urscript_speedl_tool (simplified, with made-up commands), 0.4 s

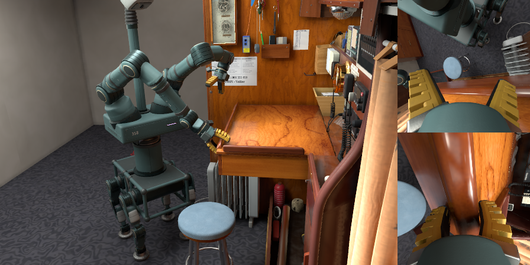R 77 611 1467, 76 62 -17, 61 -78 -14, 51. L 62 459 1904, -41 86 -30, 57 50 65, 87. Camera 1410, -2 35 94, 100 5 0

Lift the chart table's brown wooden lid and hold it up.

right: speedl(in_tool([-0.001, 0.001, 0.000, -0.01, 0.00, 0.00]), a=5)
right: rq_move(225)
left: speedl(in_tool([0.000, 0.000, 0.000, 0.00, 0.00, 0.00]), a=5)
left: rq_move(1)
